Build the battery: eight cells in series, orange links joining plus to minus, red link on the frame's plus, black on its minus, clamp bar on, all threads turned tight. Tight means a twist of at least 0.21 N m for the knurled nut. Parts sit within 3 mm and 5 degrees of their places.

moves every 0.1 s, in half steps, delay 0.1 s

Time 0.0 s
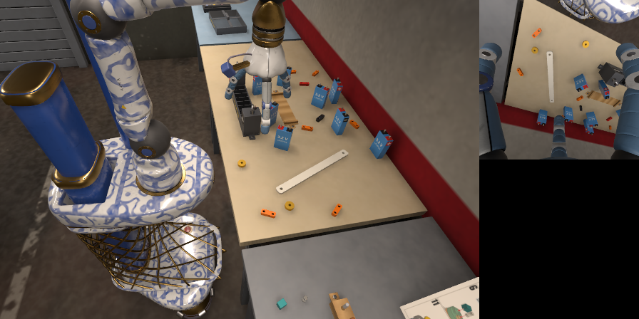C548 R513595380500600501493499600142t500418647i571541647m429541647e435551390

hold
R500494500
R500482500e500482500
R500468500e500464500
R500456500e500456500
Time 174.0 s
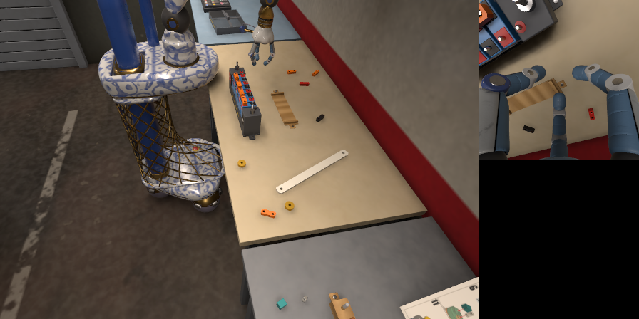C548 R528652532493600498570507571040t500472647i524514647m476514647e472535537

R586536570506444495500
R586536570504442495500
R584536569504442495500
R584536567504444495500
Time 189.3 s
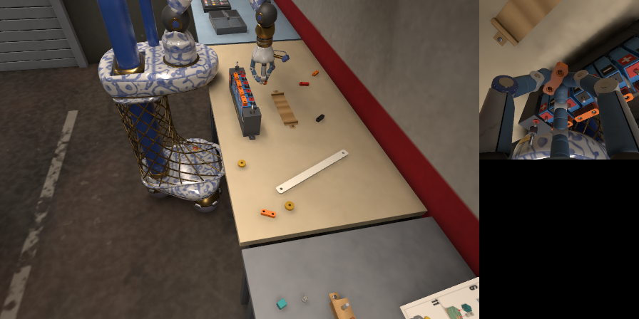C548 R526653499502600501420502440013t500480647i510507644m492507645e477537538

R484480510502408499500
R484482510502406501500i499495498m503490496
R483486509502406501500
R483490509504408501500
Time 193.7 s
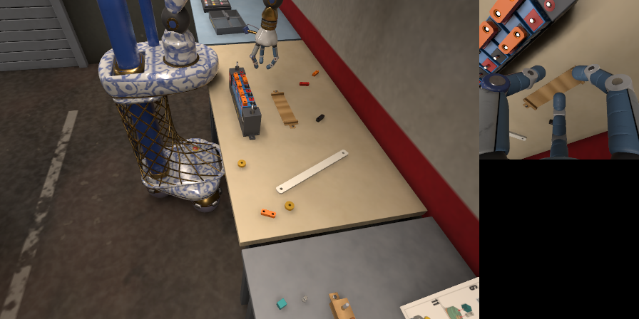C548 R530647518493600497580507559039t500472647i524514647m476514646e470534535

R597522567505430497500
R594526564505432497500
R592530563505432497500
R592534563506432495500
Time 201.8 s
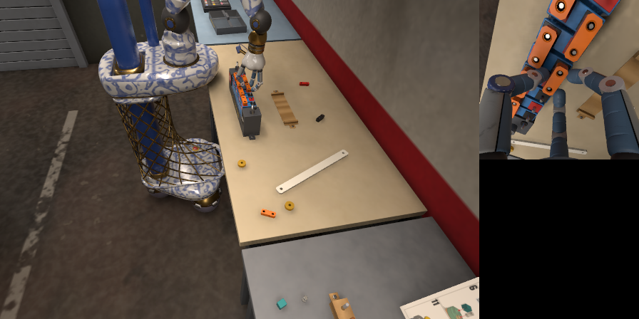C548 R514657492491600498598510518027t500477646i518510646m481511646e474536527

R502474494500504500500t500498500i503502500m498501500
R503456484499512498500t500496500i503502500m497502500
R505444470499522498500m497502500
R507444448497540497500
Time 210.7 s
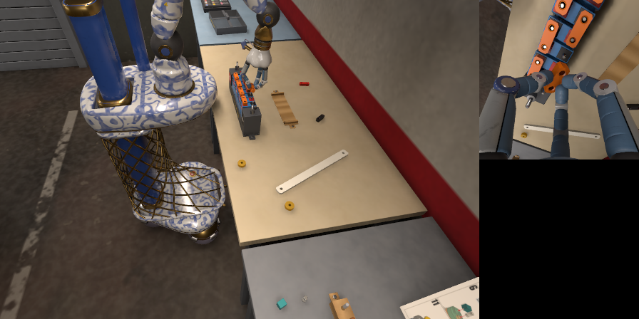C548 R517647477489599498598511514010t500483646i508509644m493509644e463531485

R498512501
hold
hold
hold
R501486498
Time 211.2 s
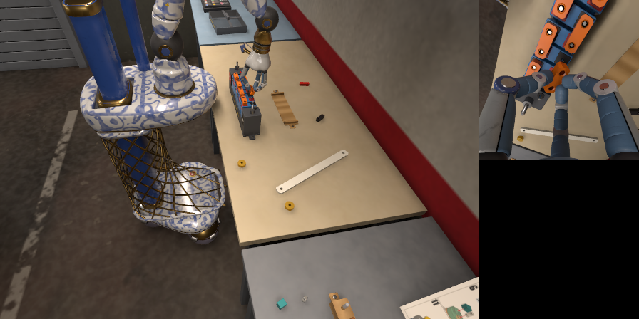C548 R517649478489599499598511515010t500483646i508509644m493509644e465532485

R502472494500502500500
R501460482500510500500
R502454467500516500500
R504462445501526498500
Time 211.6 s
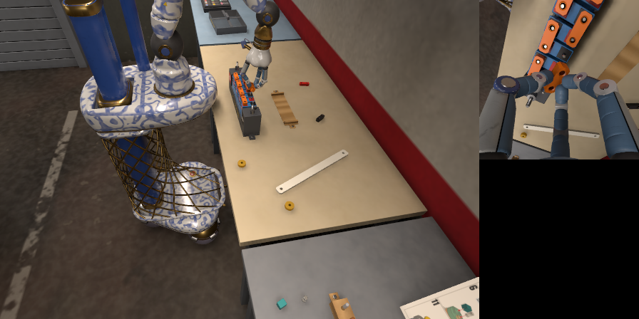C548 R517644476489599499599511511010t500483646i508509644m493509644e461531485

R506476425501536498500
R510496405498546499500
R510510390499554498500
R509522386499556498500
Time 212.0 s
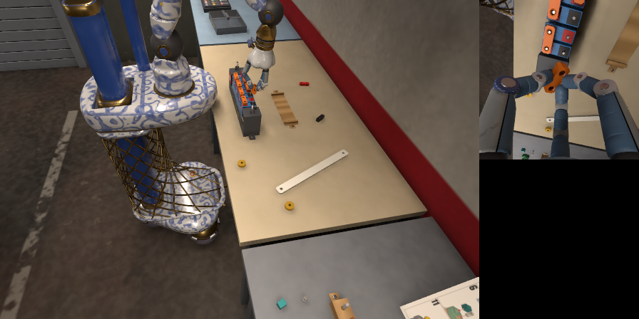C548 R518638460491600502598509485010t500483646i508509644m493509644e461531482

R507530385497554497500
R509538386497554497500
R509542388497556497500
R507546387496554499500
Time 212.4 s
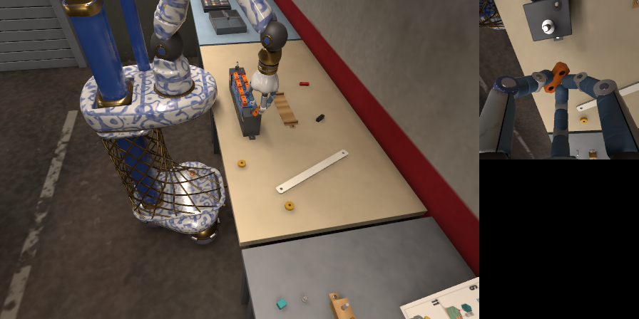C548 R520644435494600505584508446010t500483646i508509644m493509644e472535474

R506546389496554499500
R508548392495554496500
R509548394495552496500
R508548392496552499500
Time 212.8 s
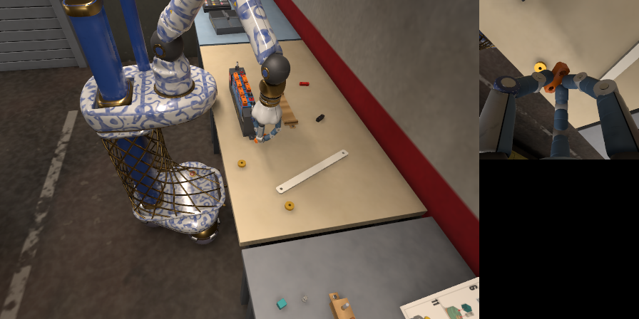C548 R522654411497600505555506417010t500483646i508509644m493509644e485545462

R508550390496554499500
R508550392494554498500
R507548393494552498500
R508546398496550499500
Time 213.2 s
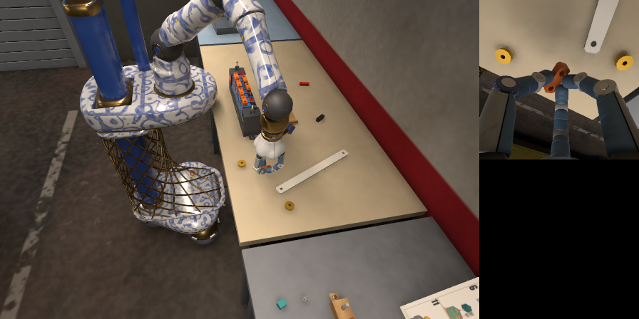C548 R523665387498600503517504402010t500483646i508509644m493509644e495560448

R507542406496548499500
R507536423496540499500
R505528441496530499500
R504520459496520499500
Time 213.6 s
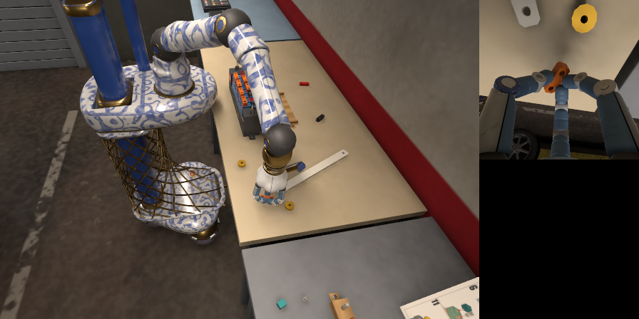C548 R524674366498600502482502402010t500483646i508509644m493509644e498578434

R503512476498512499500
R503504490498506499500
R501500496
R500500500
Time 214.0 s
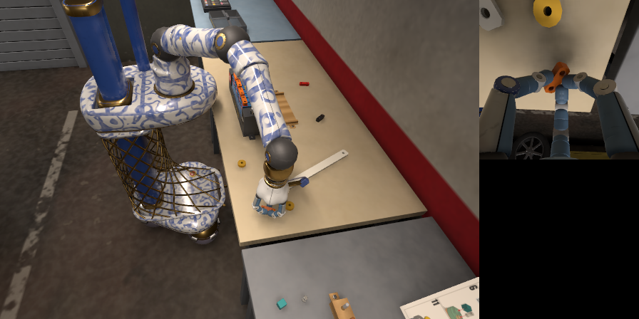C548 R525676360499600501472500404010t500483646i508509644m493509644e497585430

hold
hold
R502504501498498499500
R502510501
R502514501499500498500
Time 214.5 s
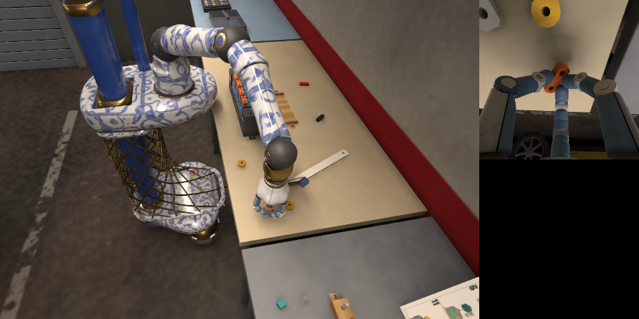C548 R525677360499600500472499404010t500483646i508509644m493509644e497584430

R502512501499500498500
R502510501
R502508501
R500504500
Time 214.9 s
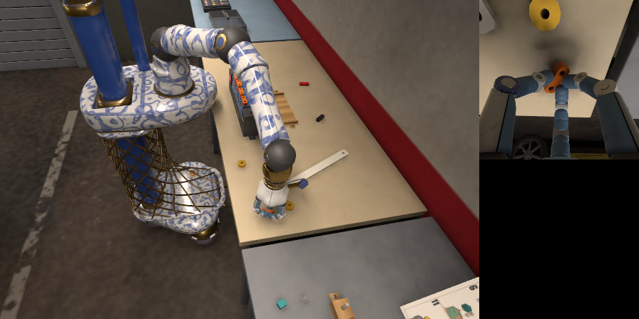C548 R526680360500600499472499404010t500483646i508509644m493509644e498585430

hold
hold
R500502500t500508497
Rt500503498i502497499m498497499
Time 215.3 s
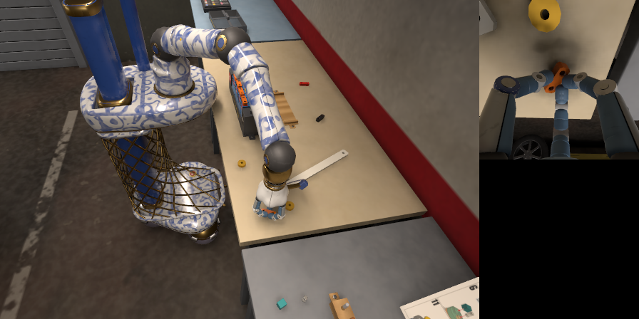C548 R526680360500600499472499404010t500483646i508509644m493509644e498586430

R500502500t500495500i510502502m490502502
Rt500490501i516505503m484505503
Rt500489501i516506503m484506503
Ri510504501
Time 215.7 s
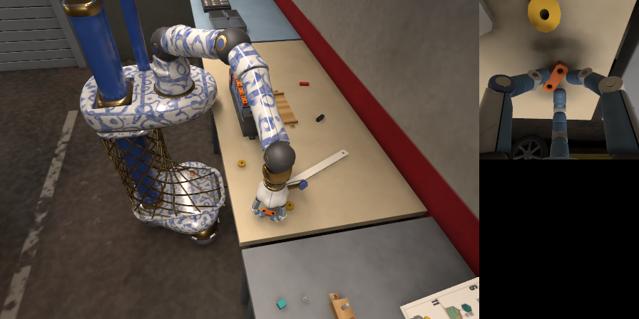C548 R526681360500600499472499404028t500476646i518511646m482511646e498586430

Rt500498500i504502500m496502500
R500498500
R500488500
R499476502
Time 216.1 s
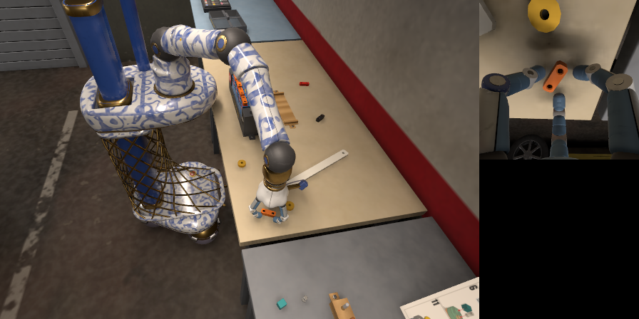C548 R526681360500600499472499404040t500472647i525514647m475514646e498586430

R499462502502502501500
R498454501501504502500
R498462501
R499476502
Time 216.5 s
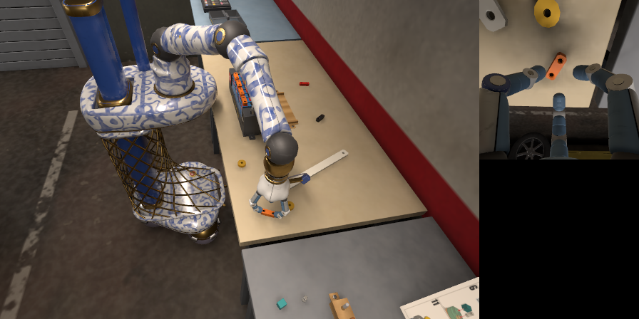C548 R525672360499600499471499404040t500472647i525514647m475514646e497582431

R502488501
R500496500
hold
hold
R500508500
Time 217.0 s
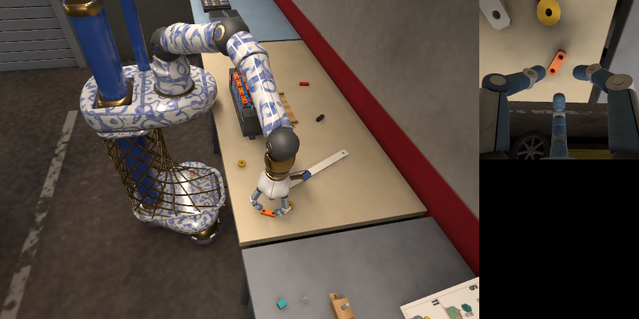C548 R525670360499600499471499404040t500472647i525514647m475514646e497580432

R502518501
R502530499
R501540498500498500500
R498540499
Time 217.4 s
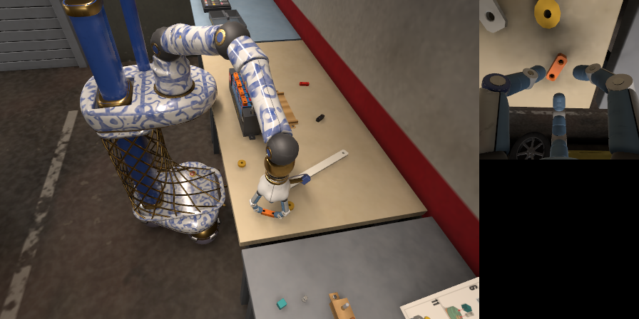C548 R526675360499600500471499404040t500472647i525514647m475514646e497583431

R498534499t500503500i498499500m502499500
R500524500t500505500i496497500m504498500
R500516500t500505500
Rt500505500i496498500m504498500
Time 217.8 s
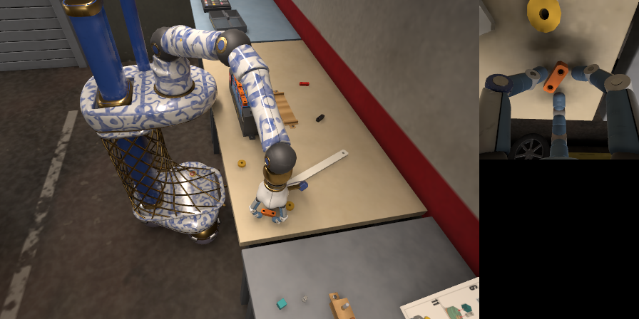C548 R526682360499600500472499404034t500476647i522513647m478513646e498587429

Rt500505500i495498500m504498500
Rt500505500i496498500m504498500
Rt500505500i496497500m504498500
Rt500500499i498499500m504497500
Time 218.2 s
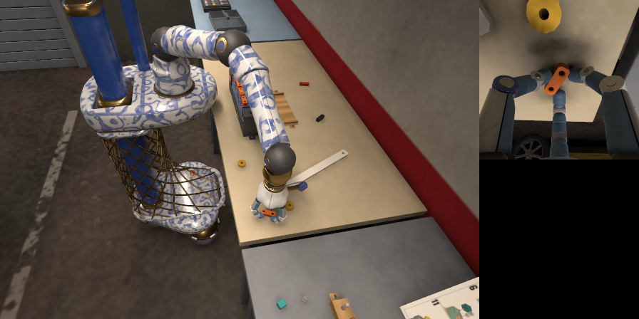C548 R525682360499600500472499404025t500481647i518511647m482511647e498587429

Ri500500499m504497500
Rt500503499i498498499m501498499
Rt500507498i494496497m504497497
Rt500510497i490494496m508495496
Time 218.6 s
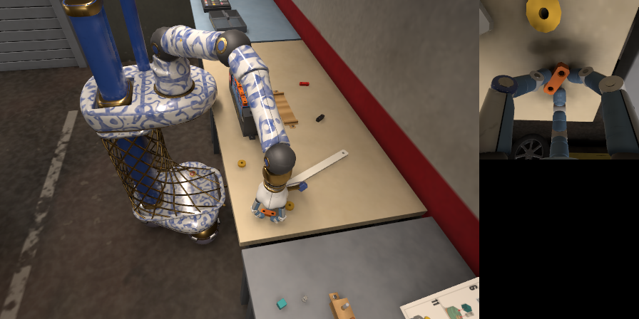C548 R525682360499600500472499404022t500481647i517510646m484510647e498587429

R501488502501498498500t500511496i489493495m510493495
R500474508501496498500
R498454527500488500500
R496442549502476501500m505494496e504436543
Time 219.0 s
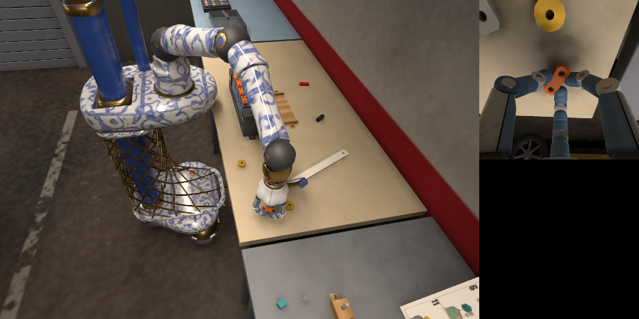C548 R525678362500600500474500403015t500482647i511509645m489509645e498584430

R496436574502462501500
R495436593502454501500
R494442603504450501500
R492448608504446501500
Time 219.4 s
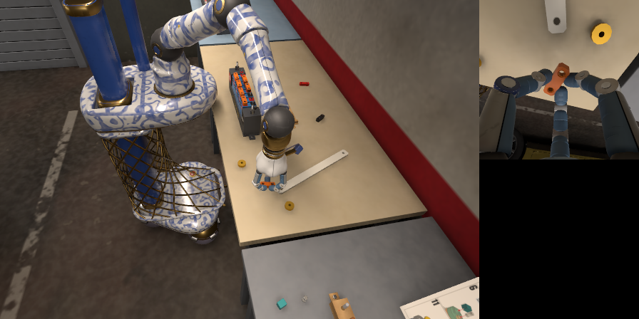C548 R524665378500600501503501400014t500482647i510509645m490509644e497567442

R492454610503444503500
R491456612503444503500
R491458612505444504500
R493458615505442504500
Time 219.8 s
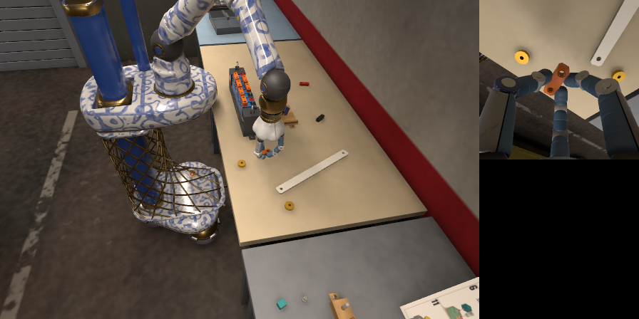C548 R523655402499600502543502410014t500482647i510509645m490509644e489550458

R493460615503442503500
R491462614503442503500
R491462612503444503500
R493464615503444503500
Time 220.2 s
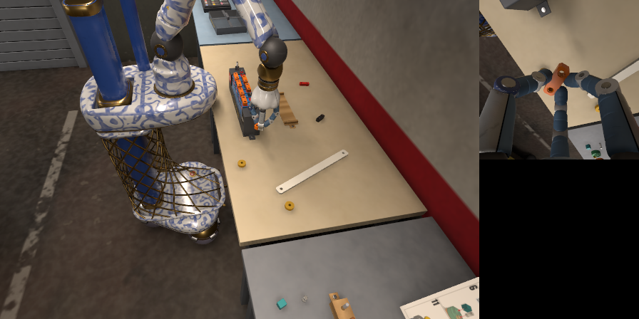C548 R521647427497600503577504436014t500482647i510509645m490509644e478538471

R490468616503442505500
R490472616503442505500
R492478617503442505500
R490488616503444505500
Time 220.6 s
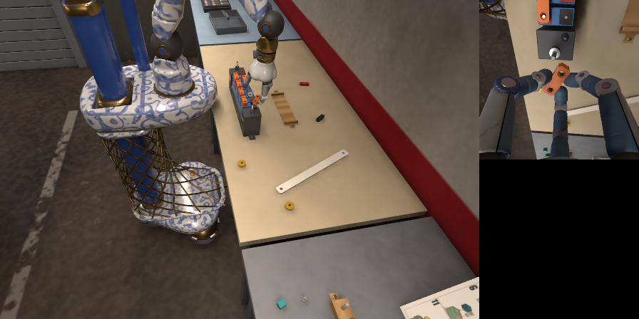C548 R519641453493600501596507475014t500482647i510509645m490509644e464532480

R492502604501448502500
R492514588501456502500
R495530565501468502500
R497540543501478502500
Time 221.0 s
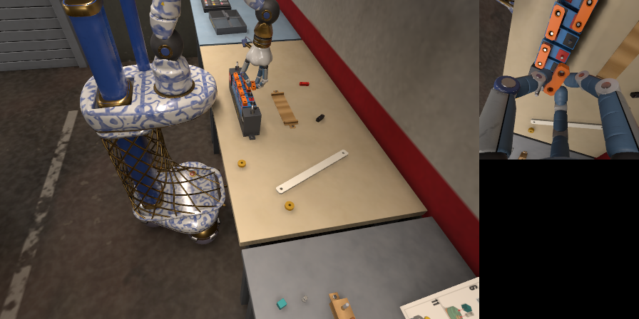C548 R517642474491600498599509510014t500482647i510509645m490509644e459530484

R499536523502488501500
R498526508
R499512502
hold
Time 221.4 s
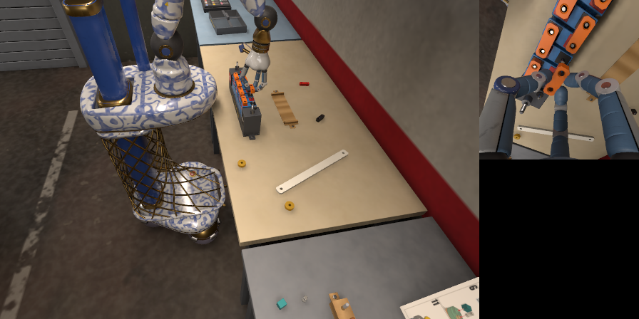C548 R517649478490600498598510518014t500482647i510509645m490509644e463531486

hold
Ri496493496m503494498
R498502499
R498510499502500501500
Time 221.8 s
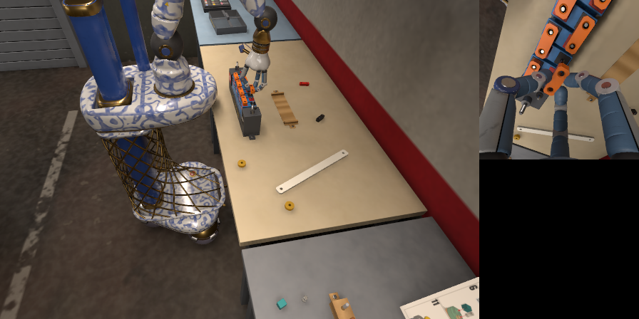C548 R517649478491600498598509518014t500482647i510509644m489509644e464531486

R498518499503500503500
R499524498503500503500
R499524498
R500520500502500501500
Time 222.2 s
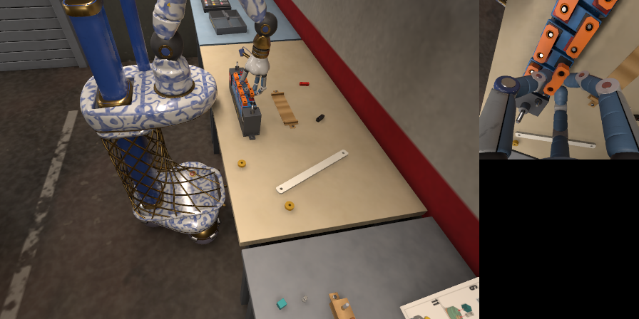C548 R516654478489599500598511518014t500482647i510509644m489509644e467532486

R499516502
R500510500
hold
hold
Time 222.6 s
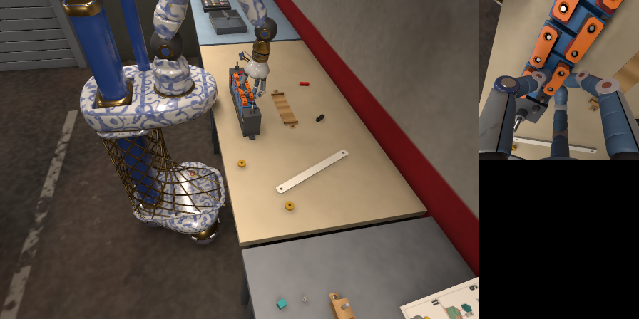C548 R516657478489599501598511518014t500482647i510509644m489509644e470534485

R500500500t500508496i497495498m502495498
R500502500t500503499i499498499m501498499
Rt500499500i501500500m499500500
Rt500499500i501501500m499501500
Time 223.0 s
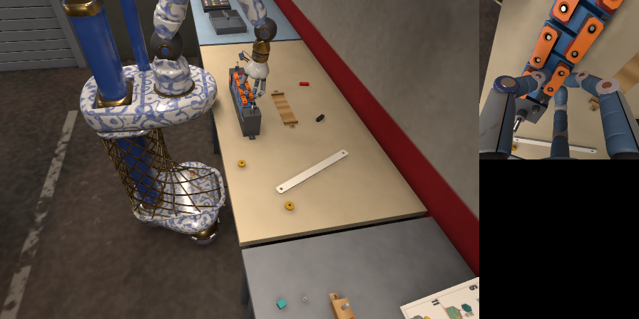C548 R516657478489599501598511518015t500481647i510510644m489509644e470534485

Rt500498500i502501500m498501500
R500498500t500498500i502501500m497501500
R502488501t500496500i504501500m496502501
R503476503500498500500t500498499i502501500
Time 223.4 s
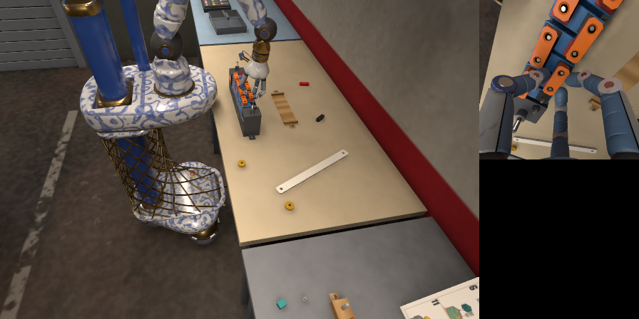C548 R516656478489599501598511518020t500478647i512511644m487511644e470534485

R511462512500492500500t500494499i509503501m492503501
R523456521500486500500i509503502m492502502
R540462539502478499500m493502501
R557476555503468497500i504501501m496501501
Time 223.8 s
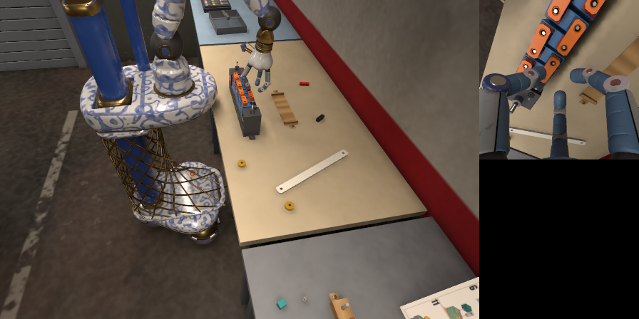C548 R520648481489599500596510526035t500472646i521514646m479513646e466532486

R570496567503458497500m497501500
R579510578505452497500
R581520579506454495500i501500500m499500500
R579526576506454495500
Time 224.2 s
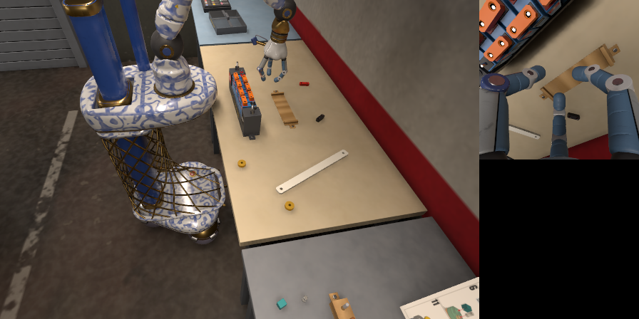C548 R536648496491600500583508555039t500472646i523514646m476514646e475536490

R579532576504452495500
R579536576504454495500
R578538576504454493500
R578540574504454493500
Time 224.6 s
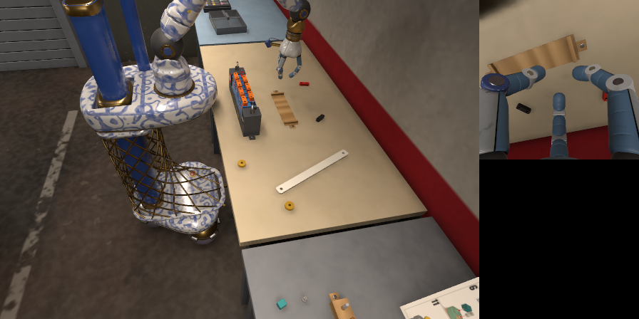C548 R554655513493600499559505581040t500472646i524514646m476514646e491546495

R578540574504454495500
R578538574502454494500
R575536569502456494500
R570534565502460494500
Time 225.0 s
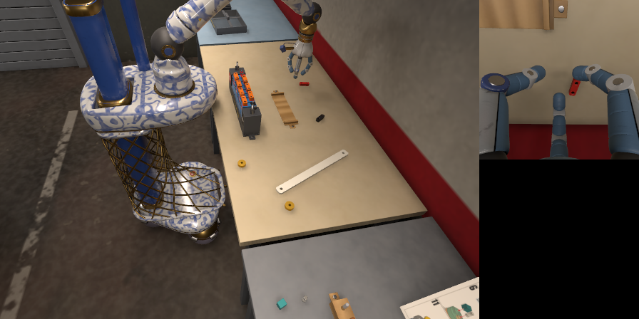C548 R571663529496600499527502596040t500472646i524514646m476514646e505561502

R557530553502468494500
R544524540502474494500
R530514524501482496500
R520510516501490496500
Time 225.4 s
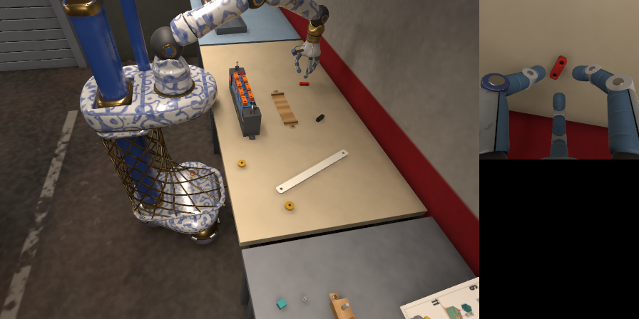C548 R583669540499600499504501600040t500472646i524514646m476514646e514577508

R508504507501496498500
hold
hold
R500508500
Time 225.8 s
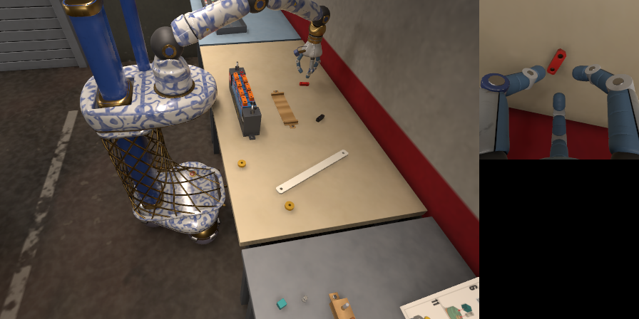C548 R585670541499600499501501600040t500472646i524514646m476514646e515581509

R500518500
R500534500
R501544498
R501542498
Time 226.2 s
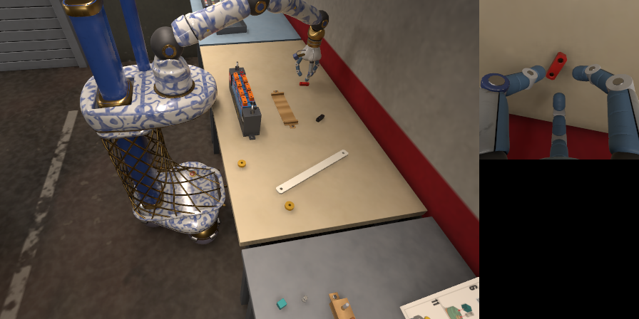C548 R585675541499600499501501600040t500472646i524514646m476514646e516583510

R498534499t500502500i499499500m502499500
R500524500t500504500i497498500m504498500
R500516500t500504500m504498500
Rt500504500i497498500m504498500
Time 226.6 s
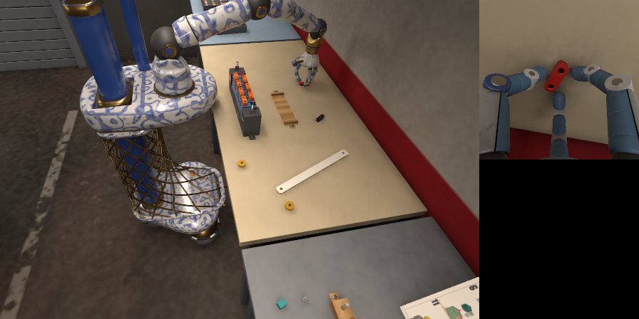C548 R585682541499600499501501600035t500475646i522513646m478513646e517587510

Rt500504500i497498500m504498500
Rt500504500i497498500m504497500
R500500500500498500500t500504500i497498500m504497500
Rt500504500i497498500m504497500
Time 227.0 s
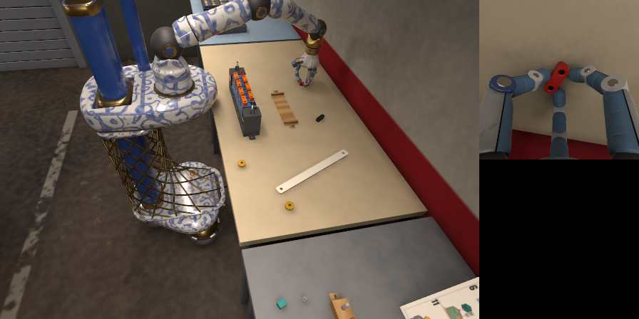C548 R585683541500600499500501600025t500479646i519511646m483510647e517588510

Rt500499500i496498500m502499500
Rt500499500i496498500m499500500
Ri496497500
R500498500i496497500
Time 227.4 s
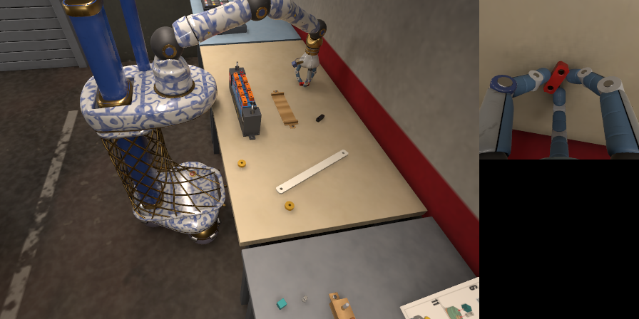C548 R585683541500600499500501600023t500479647i515509647m484510647e517588510

R498488499500502500500i498498500
R492474498500504500500t500504499i497497498m505497498
R477456493500512500500t500508497i493495496m509495496
R460442488498522499500t500510496i490494494m512493494
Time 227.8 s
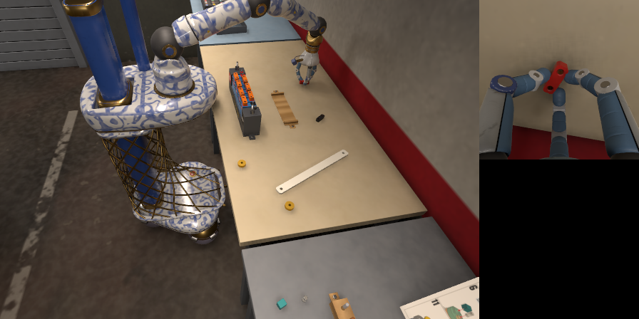C548 R583679541500600499502501600019t500479647i513508647m485509646e517585510

R436434483498532501500i492494495m508494496
R417434479497542503500t500510496i494493496m504495498
R408440474495548503500i494494496m505495497
R402446473494550505500
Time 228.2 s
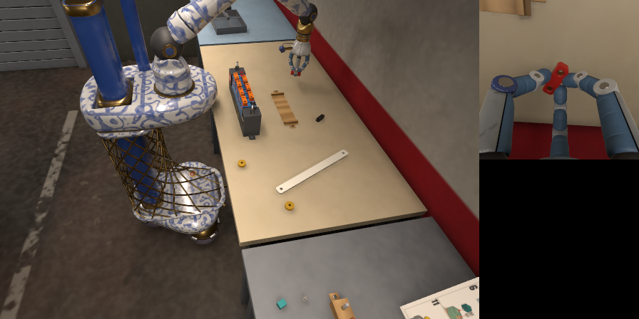C548 R568665537500600498529502596013t500480646i509508644m490508644e507565508

R400450472496552505500
R400454470496554505500
R397456469496554505500
R399458469496554505500
